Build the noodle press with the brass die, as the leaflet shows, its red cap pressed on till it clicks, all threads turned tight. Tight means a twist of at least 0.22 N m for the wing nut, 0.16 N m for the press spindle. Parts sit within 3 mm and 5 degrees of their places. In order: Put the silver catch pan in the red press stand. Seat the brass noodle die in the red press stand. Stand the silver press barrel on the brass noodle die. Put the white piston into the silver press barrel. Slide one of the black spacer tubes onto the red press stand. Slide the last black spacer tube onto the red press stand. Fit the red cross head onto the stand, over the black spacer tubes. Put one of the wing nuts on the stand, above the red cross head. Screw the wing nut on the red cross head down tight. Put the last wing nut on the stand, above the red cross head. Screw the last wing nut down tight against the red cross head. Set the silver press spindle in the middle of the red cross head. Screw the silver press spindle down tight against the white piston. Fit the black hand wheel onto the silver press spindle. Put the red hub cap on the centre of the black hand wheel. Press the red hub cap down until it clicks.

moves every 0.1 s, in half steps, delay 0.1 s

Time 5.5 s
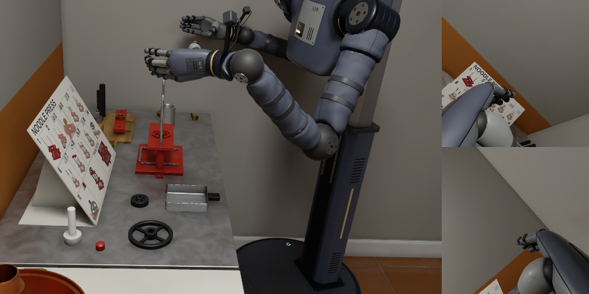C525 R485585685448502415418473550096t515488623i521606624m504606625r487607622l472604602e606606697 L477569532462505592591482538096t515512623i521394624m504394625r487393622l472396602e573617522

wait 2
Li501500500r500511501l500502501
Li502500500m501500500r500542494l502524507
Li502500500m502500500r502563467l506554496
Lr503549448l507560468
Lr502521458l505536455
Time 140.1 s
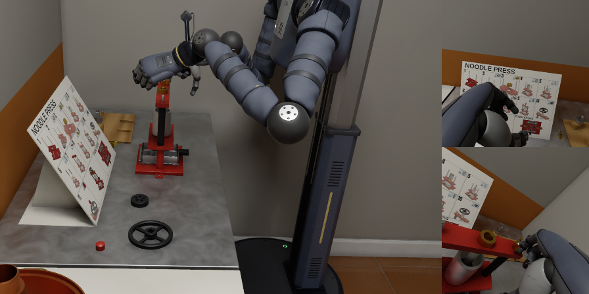C525 R478619617476597510411474537051t515501624i512591625m507543574r490540566l478539560e544626660 L458601566469575559589500546018t515476624i515430625m506457574r490460566l478461559e546595493

R513488511i509494501
R511470510i507495501e501500498
R506458505i505499501
R503456504i500503500
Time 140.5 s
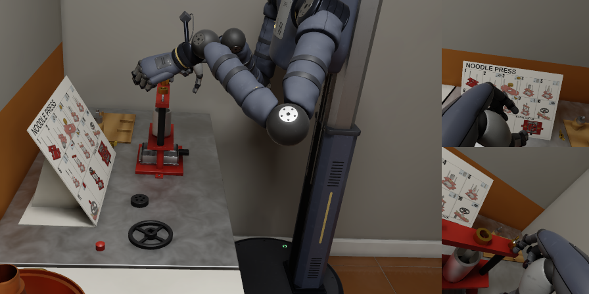C525 R480617619476597509409474534048t515501624i521585626m507543574r490540566l478539560e544627662 L457601565469574559589500546018t515476624i515430625m506457574r490460566l478461559e546595493

R502466505i496505499 L499500502
R501482503i493505499
Ri495504499
hold
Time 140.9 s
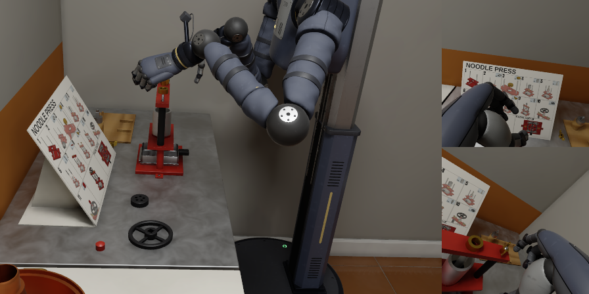C525 R481610620476597509409474533050t515501624i518590626m507543574r490540566l478539560e541626658 L457601565469574559589500546018t515476624i515430625m506457574r490460566l478461559e546595493

Ri499501500
R491508509497500501500t500509500i499492500 L500486500495500497500
R478524527488500501500t500513500i499488500 L497460501486500493500
R464540547479502501500t500513500i500489500 L496438503478500489500
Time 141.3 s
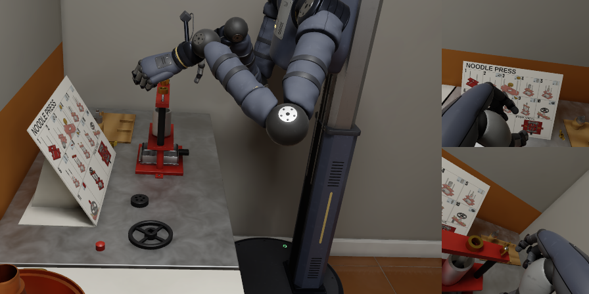C525 R480610620476597509409474533048t515503624i515590626m507543574r490540566l478539560e542626659 L457600565470575558589500546018t515476624i515430625m506457574r490460566l478461559e545595493

R452552561474502503500t500504500i500497500 L499428506473500487500
R446562565471500504500t501517498i502484498m500500498r500501498l500501498e535500593 L499432506474500485500
R443566561471500504500t500502500i500496500m500501500r500501500l501500500e529494596 L498438504478500487500
R440570555471502504500t500504500i500494500e528490580 L499456502484500492500
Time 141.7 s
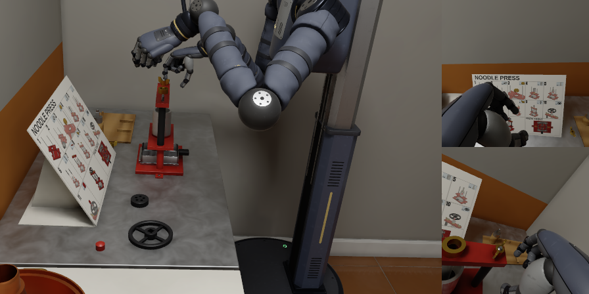C525 R471621631475596492410479538027t515517624i515576625m507543574r490540566l478539559e549627674 L457587565477587544589500546018t515476624i515430625m506457574r490460566l478461559e527588497

R437574547470502503500t499495501i499505501r500500501l500500501 L500478500491500496500
R434576539470502503500t500497500
R433578532471502504500
R432580525474502503500t500499500
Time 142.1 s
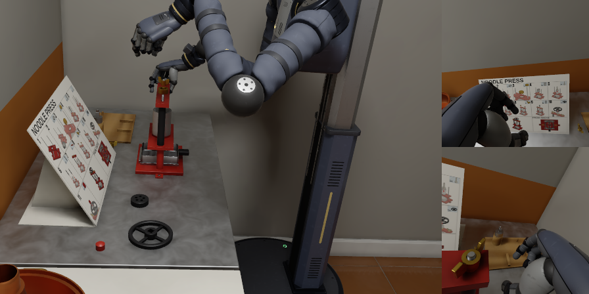C525 R457636641473592472410487542026t515518624i515575626m507544574r490541566l479539560e554625688 L457581565480591537589500546018t515476624i515430625m506457574r490460566l478461559e520583500

R431582518474500503500
R431580509474500503500
R437576502477502502500e467498495
R443568499480502504500
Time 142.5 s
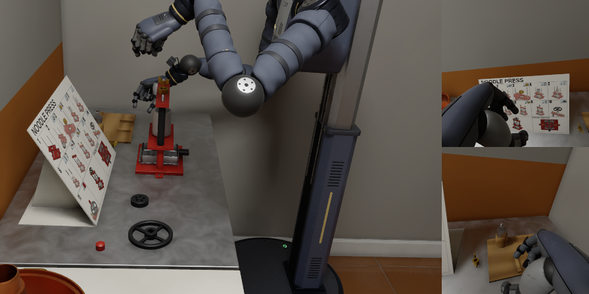C525 R443653644471584455411494545028t515517624i515576626m507544574r490541566l478539560e551625690 L457581565481591537589500546018t515476624i515430625m506457574r490460566l478461559e520583500

R450562498483502503500
R455556496486500502500
R460548496488500503500
R470534497490500502500
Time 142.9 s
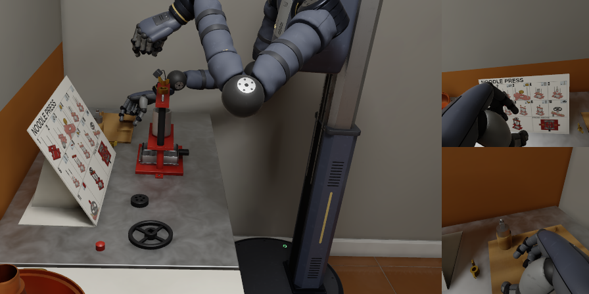C525 R431666644470577444411498546028t515517624i515576626m507544574r490541566l478539560e543624688 L457581565480591537589500546018t515476624i515430625m506457574r490460566l478461559e520583500

R486516497
R498504499
hold
hold
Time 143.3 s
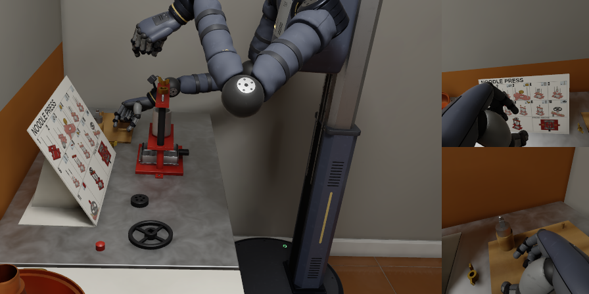C525 R427670643469574441411500546028t515517624i515576626m507544574r490541566l478539560e539624687 L457581565481591537589500546018t515476624i515430625m506457574r490460566l478461559e520583500

hold
R494508477500498500500t500503500i500498500
R486514451498494499500t501505500i501494499r500500499l501500499
R483518438500492500500t500502500i500498500r500499500l501500500
